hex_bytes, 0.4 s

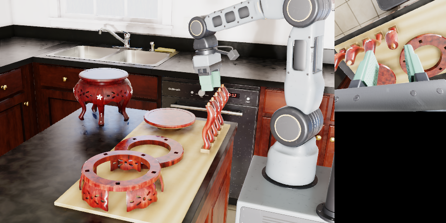R 150 361 1282, 18 98 -11, -51 0 -86, 46. Base. Camera 1519, 1 33 94, 100 -2 0

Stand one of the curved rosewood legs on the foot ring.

7A0806B9F800800800841800800800
